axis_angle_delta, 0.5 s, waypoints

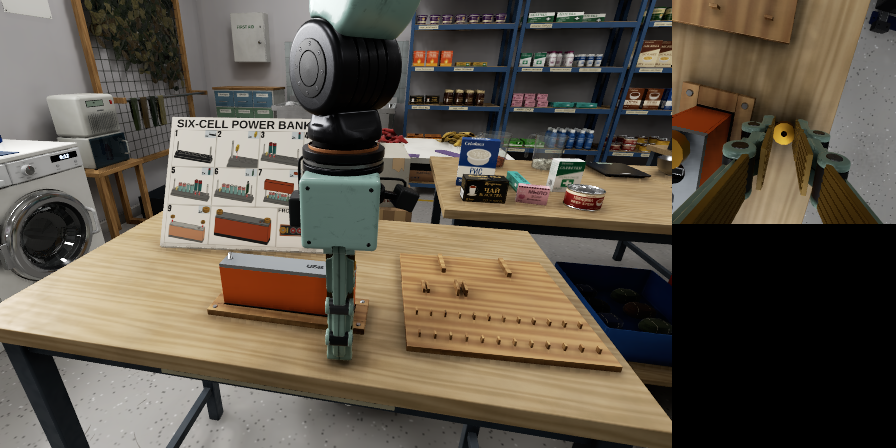R 617 -499 28, 0 0 -100, -11 99 0, 22. Base. Camera 552 -119 363, 17 -90 -40, -98 -19 1

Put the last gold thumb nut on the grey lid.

position: 4.0 -1.5 9.2; rotation: -0.09 -0.09 0.99 11.9; gripper: 0.0
base: 0.0 0.0 0.0
